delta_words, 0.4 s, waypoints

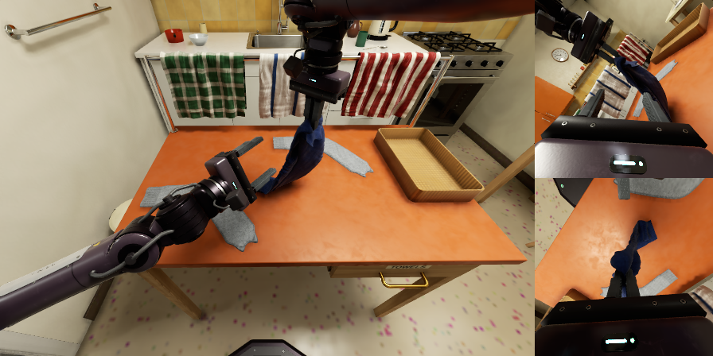R 104 267 439, 0 100 0, -76 0 64, 7. L -8 301 354, 65 0 76, 37 87 -31, 69. Base. Head 0 46. Camera 1360, 0 72 69, 100 0 0

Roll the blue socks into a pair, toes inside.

R up 1 near 1 tipaway 0 close 1 L right 10 up 2 near 4 tipnear 10 tipright 12 B500500500 E499500
